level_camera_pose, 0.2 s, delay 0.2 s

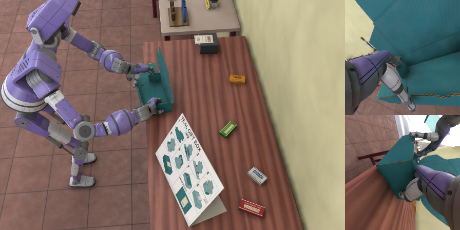R -89 1586 1278, 65 74 20, -20 -9 98, 4, tips 14 42 122, 20 60 123, 4 62 123, -13 64 122. L -187 1542 1470, 13 99 9, -80 16 -58, 96, tips 15 25 118, 21 -102 125, 5 -110 125, -13 -107 121. Base. Camera 2399, -1 79 62, 100 2 0
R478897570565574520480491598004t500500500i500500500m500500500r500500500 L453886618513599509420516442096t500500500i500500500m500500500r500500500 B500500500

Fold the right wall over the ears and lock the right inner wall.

R478902569564574520480491598000t503507497i500499499m500499500r500497499 L453886617512599509420515442096m499507501
